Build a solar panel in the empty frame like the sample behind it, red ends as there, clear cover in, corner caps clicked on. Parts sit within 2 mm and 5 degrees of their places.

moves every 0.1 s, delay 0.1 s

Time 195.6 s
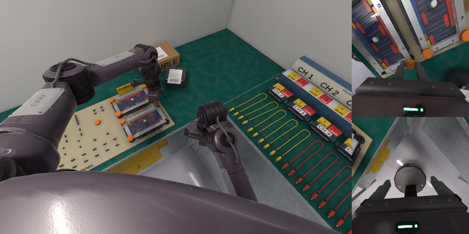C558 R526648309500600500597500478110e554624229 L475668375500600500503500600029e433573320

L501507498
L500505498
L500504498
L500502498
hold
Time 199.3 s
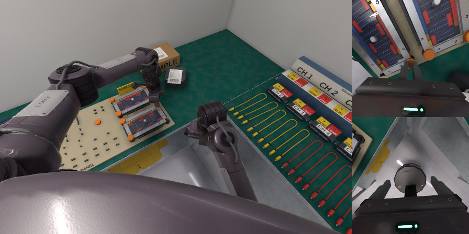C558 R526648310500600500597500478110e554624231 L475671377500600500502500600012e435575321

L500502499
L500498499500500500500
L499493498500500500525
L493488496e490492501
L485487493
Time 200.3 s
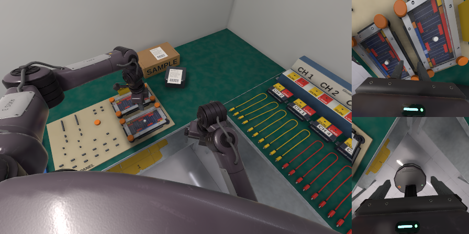C558 R526648309500600500597500478110e554624229 L454667369500600500501500600037e415572314

L445499481500499500500
L446499481500499500500
L445499481500499500500
L444499481
L445499482500499500500
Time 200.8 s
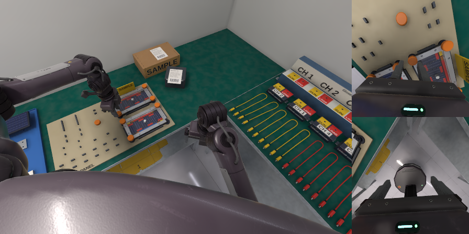C558 R526648309500600500597500478110e554624229 L422667359500600500499500600037e394568300

L450499483
L458499485500499500500
L470499489
L481499494500499501500
L492501496
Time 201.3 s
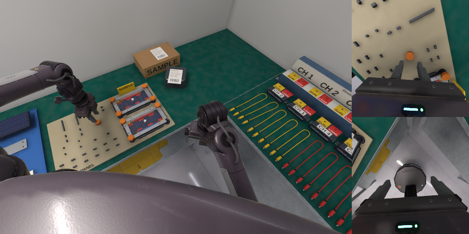C558 R526648310500600500597500478110e555624229 L399667352500600500498500600037e384563289

L498503498
hold
hold
hold
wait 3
L502509499e504502506
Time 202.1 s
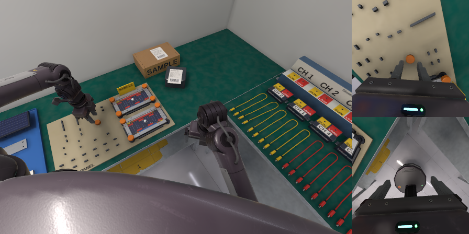C558 R526648310500600500597500478110e554624229 L398668352500600500497500600037e383563288

L502518498
L501518498
L500514498
L501509499
L501505499
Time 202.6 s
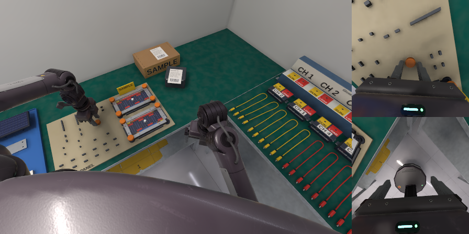C558 R526648309500600500597500478110e554624229 L398675352500600500497500600037e385565290

hold
hold
L501499499500500500486
hold
hold
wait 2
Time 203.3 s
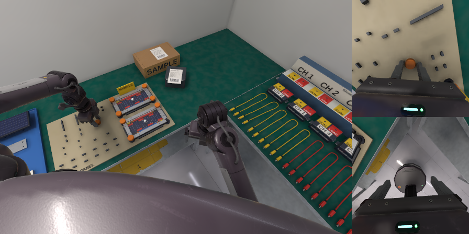C558 R526648309500600500597500478110e554624229 L398677352500600500497500600031e386566291

hold
hold
L500499498500500500493
hold
L500499499500500500504
L501499499
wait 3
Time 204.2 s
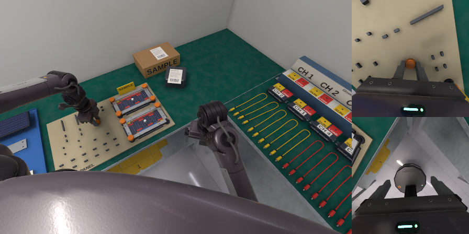C558 R526648310500600500597500478110e554624229 L398677352500600500497500600029e386566291

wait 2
L501495499
L502488499
L507476499
L516468499
L529476499
L541489499
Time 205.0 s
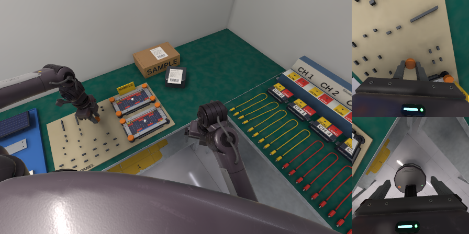C558 R526648309500600500597500478110e555624229 L402668352500600500497500600029e384563289

L551497500500501500500
L556499501
L557499500500501500500e520507523
L558499499e523508524
L558498499500501500500
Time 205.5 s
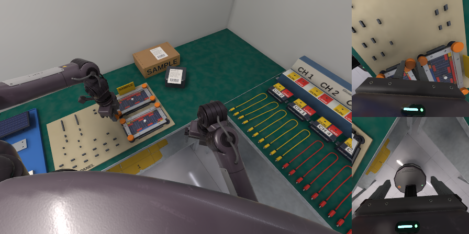C558 R526648310500600500597500478110e554624229 L429665352500600500498500600029e390566297

L558499499
L557500500500501500500
L557501500500501500500
L558501500
L557500500500501500500e543501523
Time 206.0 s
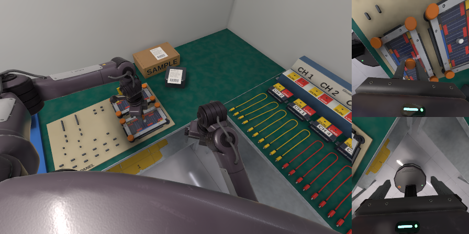C558 R526648309500600500597500478110e554624229 L461666352500600500500500600029e407572309

L552500499e540496520
L544499500501501500500
L532499499
L520499499e520497507
L509502499e512495505
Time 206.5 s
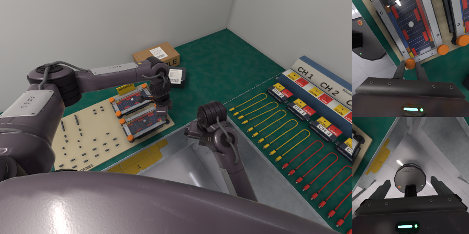C558 R526648309500600500597500478110e554624229 L486666352499600500502500600029e426573318

L502503499e506496503
L500503499e503500501
L500501499
hold
hold
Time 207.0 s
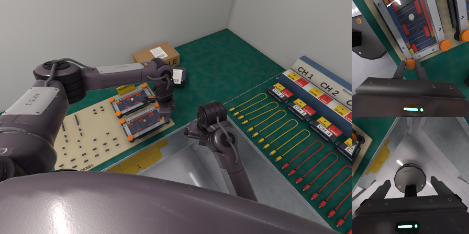C558 R526648309500600500597500478110e554624229 L489668352500600500502500600029e429572319

hold
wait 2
L500504498
L500508498
L501508499
L501506499
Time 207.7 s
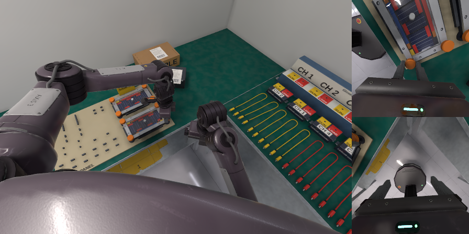C558 R526648309500600500597500478110e554624229 L489670352500600500502500600029e429573319

L500503499
L500502499
hold
hold
L500502499
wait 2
L500502499500500500510
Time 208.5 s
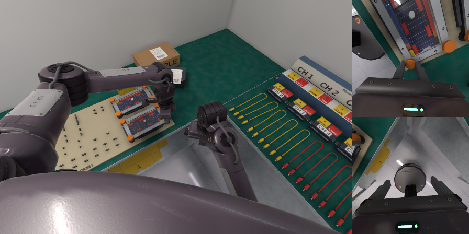C558 R526648310500600500597500478110e554624229 L489672353500600500502500600029e430574319

L500502499500500500505
hold
hold
L500495499500500500500
L500488498
L500487498
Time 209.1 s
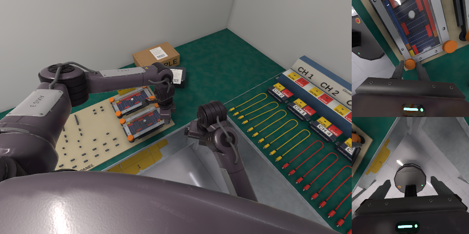C559 R526648309500600500597500478110e554624229 L489672352500600500502500600034e430574319

L500493498
L500498499
hold
L500499499500500500478
hold
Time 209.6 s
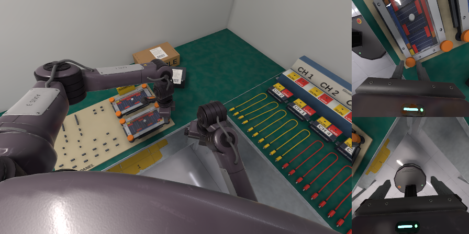C558 R526648309500600500597500478110e554624229 L489669352500600500502500600034e429572319

hold
hold
hold
hold
hold
hold
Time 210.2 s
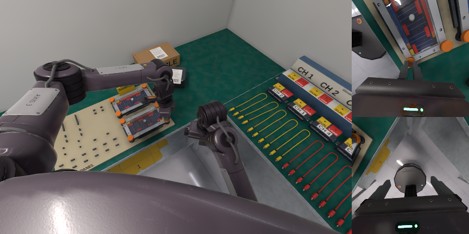C558 R526648309500600500597500478110e554624229 L488669352500600500502500600012e429572319

L501501499
L501504499
L500507498
L500508499
L500509499
L500511499
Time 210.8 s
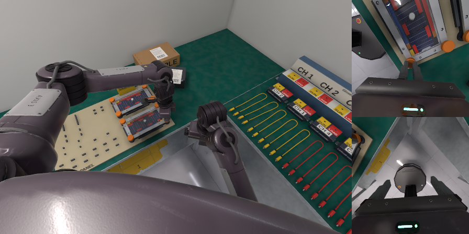C558 R526648310500600500597500478110e554624229 L489670353500600500502500600012e429573319

L500512499
L499512499
hold
hold
L499507499
L498496499500500500540
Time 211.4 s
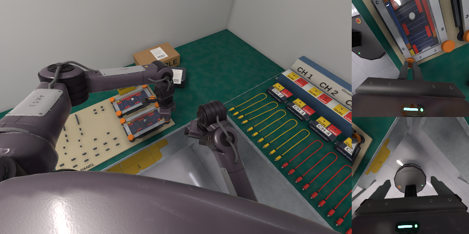C558 R526648310500600500597500478110e554624231 L489671354500600500502500600012e430574321

L493457499500500500540
L485418498501500500540e471461502
L470436496501500500540e467459498
L458477495500500500540e467467492
L449497497499500500540e466474487
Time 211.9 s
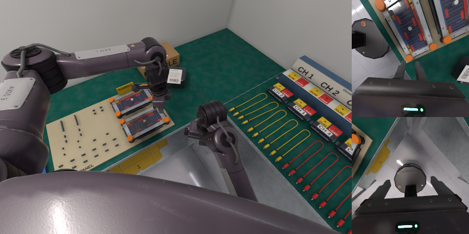C558 R525648309500600500597500478110e554624229 L481648352500600501502499600033e418561319

L445500498499500500540e463484481
L449500498500500500540e466494479
L456499497500500500531e473498481
L468498497e482499486
L481499497e490498492
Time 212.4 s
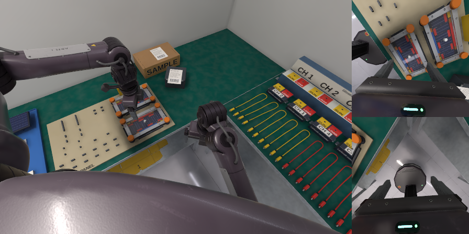C558 R526648309500600500597500478110e554624229 L454648351500600500502500600098e400554308

L492499498
hold
hold
hold
hold
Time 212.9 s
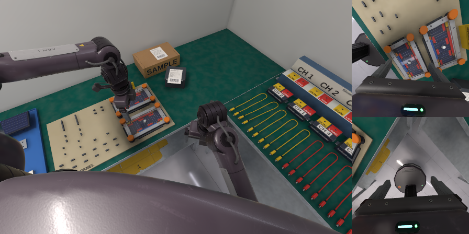C558 R526648309500600500597500478110e554624229 L449647351500600500502500600100e396553306

hold
hold
hold
hold
hold
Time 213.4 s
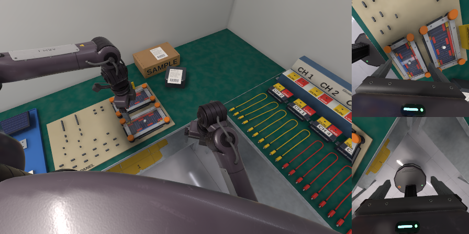C558 R526648309500600500597500478110e554624229 L449647351500600500502500600100e396553306

hold
